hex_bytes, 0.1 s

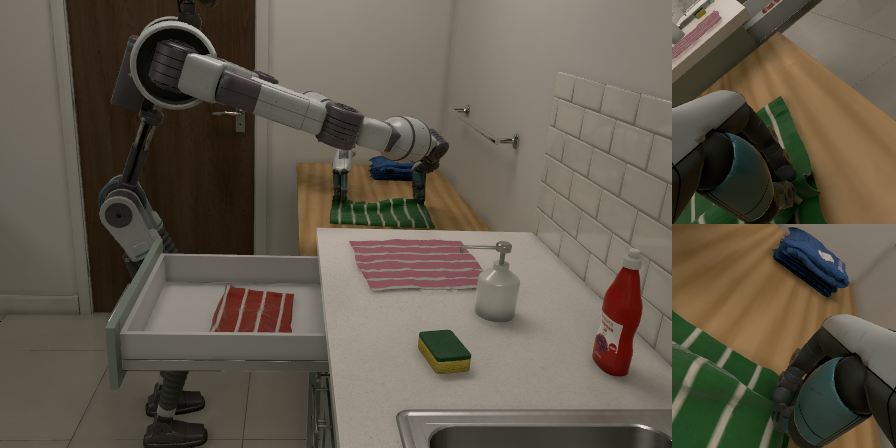R 331 653 2181, 4 100 0, 1 0 100, 0, tips 22 51 150, 30 70 153, 6 71 153. L 44 654 2183, 3 100 0, 0 0 100, 0, tips 21 -51 151, 29 -68 153, 6 -70 153. Base. Camera 1503, 2 33 94, 100 -5 0

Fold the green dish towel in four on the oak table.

7FB8137F8800800800FF9800800800800800800800800800800800800800800800FFF800800800800800800800800800800800800
